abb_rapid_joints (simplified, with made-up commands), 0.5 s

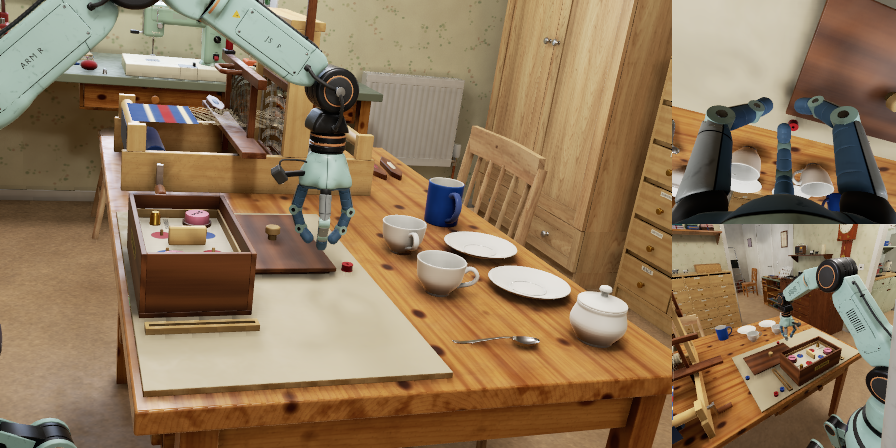R joints 10 26 83 -1 57 -76, 538 -107 86, 2 -6 -100, 40 92 -4, 30, tips 0 -23 147, 19 11 146, -20 12 146. Torso joints 114. Base. Camera -51 -1200 524, 47 83 -31, 88 -45 12
MoveAbsJ [10.0,25.6,83.4,-1.1,57.4,-75.7], v10, fine, tool0;
g_MoveTo 30.1;
Set_thumb [0.0,-23.2,146.8];
Set_index [19.4,11.3,146.3];
Set_middle [-20.2,11.8,146.3];
Set_torso [113.9];
Set_base [0.0,0.0,0.0];

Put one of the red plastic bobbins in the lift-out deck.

MoveAbsJ [7.9,39.1,63.6,1.5,64.8,-58.7], v200, fine, tool0;
g_MoveTo 30.2;
Set_thumb [0.0,-22.8,146.8];
Set_index [19.4,11.1,146.6];
Set_middle [-20.1,11.6,146.5];
Set_base [-0.1,0.0,0.0];
